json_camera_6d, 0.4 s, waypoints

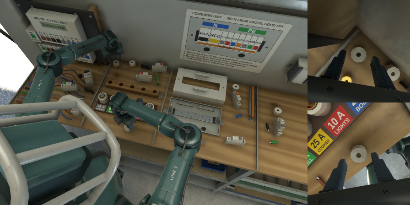R -128 102 961, 2 50 86, 71 60 -36, 49. L -225 -255 1164, -7 24 97, 96 -24 13, 49. Base. Camera 943, -1 -51 -86
{"right": {"position": [-0.128, 0.102, 0.961], "rotation": [0.700, -0.625, 0.347, 0.714, 0.599, -0.363], "gripper": 0.049}, "left": {"position": [-0.225, -0.255, 1.164], "rotation": [-0.260, -0.943, 0.210, 0.963, -0.237, 0.129], "gripper": 0.049}, "base": [0.000, 0.000, 0.000]}

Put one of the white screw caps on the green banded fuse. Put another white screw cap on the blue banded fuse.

{"right": {"position": [-0.128, 0.117, 0.987], "rotation": [0.507, -0.750, 0.424, 0.862, 0.432, -0.266], "gripper": 0.049}, "left": {"position": [-0.224, -0.237, 1.196], "rotation": [-0.258, -0.944, 0.205, 0.963, -0.236, 0.127], "gripper": 0.049}, "base": [0.000, 0.000, 0.000]}
